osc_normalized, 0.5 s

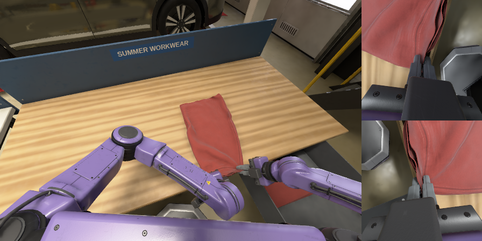R 327 -248 839, 28 43 -86, 87 25 42, 9. L 285 -120 840, 50 -1 -87, -81 -37 -46, 8. Base. Head 3 54. Camera 120 2 1471, 58 3 -81, 5 -100 0

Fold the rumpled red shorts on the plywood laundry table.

[-0.003, 0.000, -0.003, 0.002, 0.005, -0.003, 0.86, -0.004, -0.003, -0.001, 0.001, -0.002, -0.015, 0.84, -0.003, 0.000, -0.002, 0.000, 0.000]
